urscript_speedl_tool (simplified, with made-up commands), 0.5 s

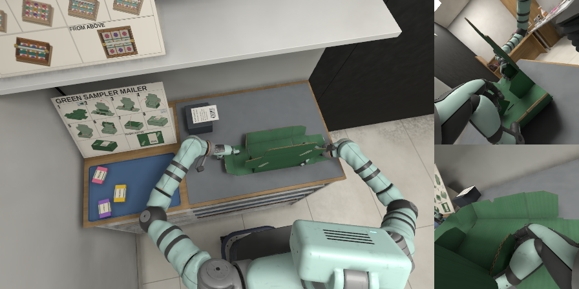R 342 1023 359, -78 39 -48, -32 41 85, 52, tips 15 -7 103, 12 79 106, 5 36 62. L 56 992 352, 33 94 3, -93 34 -16, 31, tips 14 -9 91, 13 -69 92, 5 -37 62. Base. Camera 1060, 0 93 38, 100 0 0

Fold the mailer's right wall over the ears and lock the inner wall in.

right: speedl(in_tool([-0.001, 0.001, -0.001, 0.00, 0.00, 0.00]), a=5)
right: rq_move(96)
right: set_thumb([0.002, -0.001, 0.000])
right: set_index([0.002, 0.001, 0.001])
right: set_middle([-0.001, -0.001, 0.002])
left: speedl(in_tool([-0.005, -0.150, -0.063, -0.01, 0.10, -0.04]), a=5)
left: rq_move(167)
left: set_thumb([0.000, 0.000, 0.000])
left: set_index([0.000, 0.000, 0.000])
left: set_middle([0.000, 0.000, 0.000])
set_base([0.000, 0.000, 0.000])
